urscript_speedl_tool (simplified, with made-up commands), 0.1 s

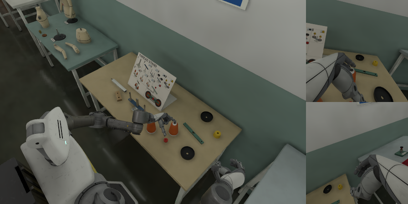R 312 798 322, -1 64 77, 100 0 1, 40, tips 14 23 134, 25 78 136, 7 79 135, -11 43 71. L 106 1033 654, 60 71 -36, -53 1 -85, 72, tips 9 10 133, 16 -110 135, 7 -47 80, -11 -43 72. Base. Camera 1192, 0 77 64, 100 0 0

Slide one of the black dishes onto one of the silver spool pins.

right: speedl(in_tool([0.000, 0.000, 0.000, 0.00, 0.00, 0.00]), a=5)
right: rq_move(157)
right: set_thumb([0.000, 0.000, 0.000])
right: set_index([0.000, 0.000, 0.000])
right: set_middle([0.000, 0.000, 0.000])
right: set_ring([0.000, 0.000, 0.000])
left: speedl(in_tool([0.124, 0.019, 0.227, -0.50, -0.06, 0.52]), a=5)
left: rq_move(78)
left: set_thumb([0.000, 0.000, 0.000])
left: set_index([0.000, 0.000, 0.000])
left: set_middle([0.000, 0.000, 0.000])
left: set_ring([0.000, 0.000, 0.000])
set_base([0.000, 0.000, 0.00])
